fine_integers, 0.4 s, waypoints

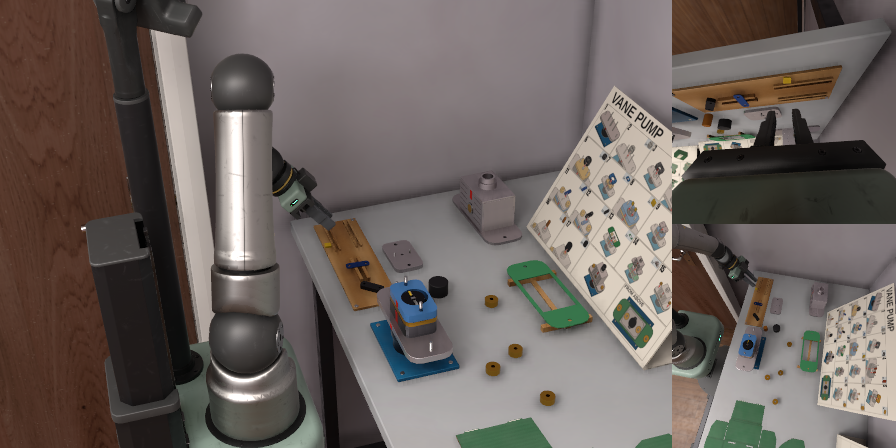R 272 400 936, 63 -5 -77, 7 100 0, 23. Base. Camera -107 -1229 1993, 20 82 -54, 96 -27 -5
27186,39981,93611,858,24528,-326,2279,0,0,0

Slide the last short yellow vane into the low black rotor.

26925,40912,90947,1187,24380,-416,2279,2,-28,0
